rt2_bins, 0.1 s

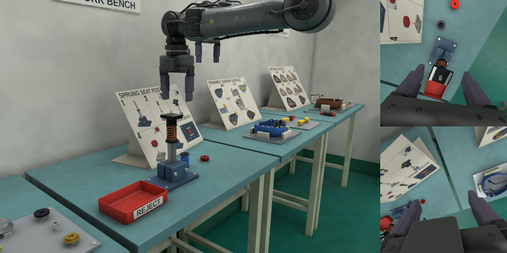R 571 -40 377, 0 0 -100, 0 -100 0, 94. L 303 322 268, 0 -1 -100, -92 -40 0, 73. Base. Camera -397 822 376, 76 -60 -23, -62 -79 0

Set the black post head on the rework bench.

0 128 128 128 128 128 128 0 125 135 122 127 128 119 57 128 128 128
